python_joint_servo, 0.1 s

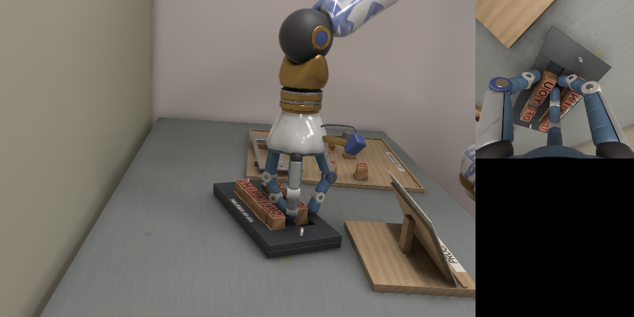R joints -19 53 8 68 -4 59 5, 592 252 39, -2 5 -100, 93 37 0, 25, tips 0 -34 147, 12 7 147, -12 7 147. Torso joints 541. Base. Camera 697 946 347, -2 -95 -32, -100 0 6
arm.servo_j([-0.337, 0.930, 0.148, 1.184, -0.073, 1.029, 0.080])
arm.gripper.move(0.025)
arm.move_thumb(0.000, -0.034, 0.147)
arm.move_index(0.012, 0.007, 0.147)
arm.move_middle(-0.012, 0.007, 0.147)
torso.move(0.541)
base.move(0.000, 0.000, 0.000)

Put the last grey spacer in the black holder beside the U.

arm.servo_j([-0.337, 0.923, 0.148, 1.189, -0.073, 1.032, 0.081])
